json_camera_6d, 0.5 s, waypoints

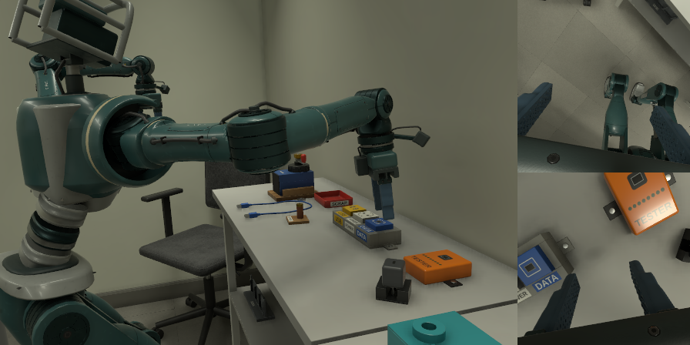R 252 73 857, 16 97 18, -4 19 -98, 57. L -355 -135 1394, 6 98 20, 67 11 -73, 110. Base. Camera 364, -6 -98 -20
{"right": {"position": [0.252, 0.073, 0.857], "rotation": [0.986, -0.152, -0.073, -0.043, 0.194, -0.980], "gripper": 0.057}, "left": {"position": [-0.355, -0.135, 1.394], "rotation": [0.736, -0.174, 0.654, 0.674, 0.106, -0.731], "gripper": 0.110}, "base": [0.000, 0.000, 0.000]}

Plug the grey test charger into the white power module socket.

{"right": {"position": [0.225, 0.116, 0.712], "rotation": [0.860, -0.212, -0.464, -0.429, 0.193, -0.883], "gripper": 0.060}, "left": {"position": [-0.355, -0.135, 1.395], "rotation": [0.736, -0.174, 0.654, 0.674, 0.106, -0.731], "gripper": 0.110}, "base": [0.000, 0.000, 0.000]}
